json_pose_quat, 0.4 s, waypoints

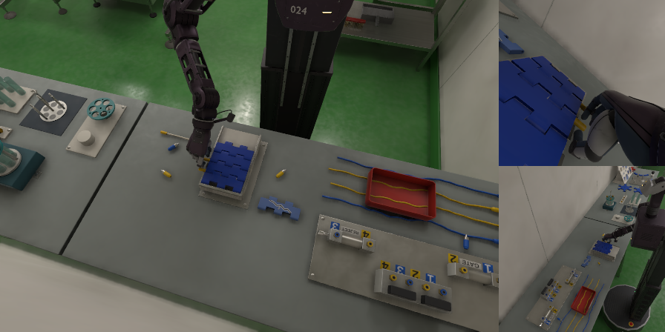R 333 -263 35, 14 1 -99, 98 -15 14, 11, tips 14 22 91, 15 55 91, 6 37 56, -9 35 48, -18 34 45. Base. Camera 706 -48 808, -43 -8 -90, -15 99 -2
{"arm": {"position": [0.333, -0.263, 0.035], "rotation": [0.045, 0.757, 0.649, 0.057], "gripper": 0.011, "thumb": [0.014, 0.022, 0.091], "index": [0.015, 0.055, 0.091], "middle": [0.006, 0.037, 0.056], "ring": [-0.009, 0.035, 0.048], "little": [-0.018, 0.034, 0.045]}, "base": [0.000, 0.000, 0.000]}

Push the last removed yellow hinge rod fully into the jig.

{"arm": {"position": [0.326, -0.279, 0.055], "gripper": 0.010, "thumb": [0.014, 0.024, 0.090], "index": [0.014, 0.056, 0.091], "middle": [0.006, 0.037, 0.062], "ring": [-0.009, 0.034, 0.054], "little": [-0.018, 0.032, 0.049]}}
